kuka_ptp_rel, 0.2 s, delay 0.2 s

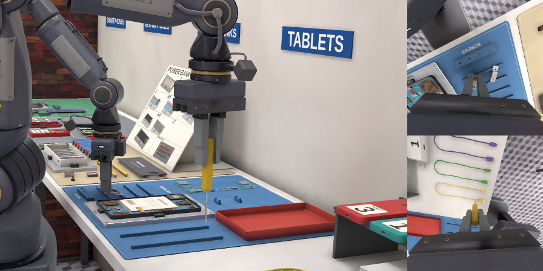R joints 41 -2 22 94 -18 82 -123, 348 -402 1075, 0 0 -100, -96 -27 0, 15. L joints -12 18 -3 126 -29 43 2, 347 180 879, 0 0 -100, 49 87 0, 9. Torso joints 470. Base. Camera -86 -1355 1301, 40 90 -18, 92 -40 4

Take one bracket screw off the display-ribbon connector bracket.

R: GRIP(0.0)
L: PTP_REL {A1 0.30, A2 0.62, A3 -0.18, A4 0.28, A5 -0.46, A6 -0.89, A7 -0.30}
L: GRIP(9.7)
